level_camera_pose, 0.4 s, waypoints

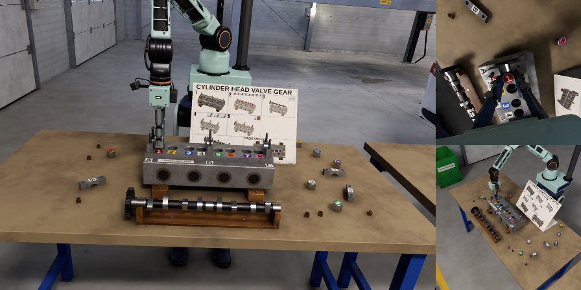R -155 435 1026, 0 100 0, -4 0 100, 29. Base. Camera 1387, 3 39 92, 100 -7 0
R461609507500600500496500600029 B500500500

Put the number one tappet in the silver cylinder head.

R461610507500600500496500600000
